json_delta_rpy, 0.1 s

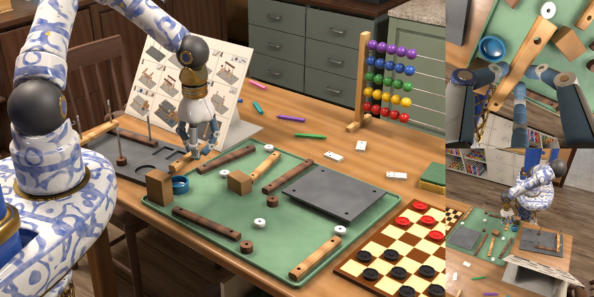R 358 -195 124, 0 1 -100, -25 -97 -1, 23, tips 0 -24 147, 13 9 146, -16 10 145. Base. Camera -786 -801 840, 79 37 -48, 41 -91 -4

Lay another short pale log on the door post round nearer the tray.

{"arm": {"position": {"x": 9.7, "y": 21.8, "z": 3.8}, "rotation": {"roll": 0.2, "pitch": -0.2, "yaw": 0.4}, "grip": 0.05}}
